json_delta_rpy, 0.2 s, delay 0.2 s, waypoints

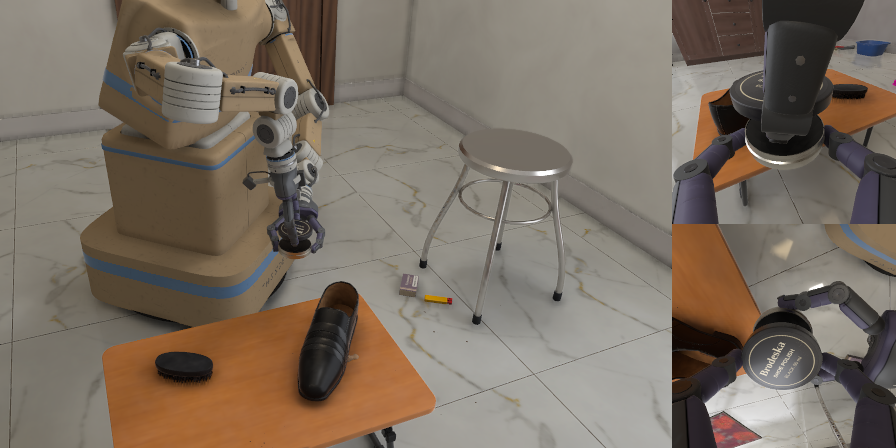R 417 -278 411, 16 6 -98, -31 95 1, 69, tips 0 -45 146, 0 40 146. L 416 -274 359, 29 -92 -26, -95 -31 0, 64, tips 0 42 146, 0 -39 146. Camera 822 -1310 1089, -25 82 -51, 95 31 4

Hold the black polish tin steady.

{"right": {"position": {"x": -11.2, "y": -49.4, "z": -2.9}, "rotation": {"roll": -0.3, "pitch": -0.2, "yaw": -0.3}, "grip": 0.43, "thumb": {"thumb_x": 0.0, "thumb_y": 33.2, "thumb_z": -6.9}, "index": {"index_x": 0.0, "index_y": -45.5, "index_z": -15.2}}, "left": {"position": {"x": 0.7, "y": -0.2, "z": 0.0}, "grip": 0.39, "thumb": {"thumb_x": 0.0, "thumb_y": -31.8, "thumb_z": -7.9}, "index": {"index_x": 0.0, "index_y": 46.1, "index_z": -16.9}}}
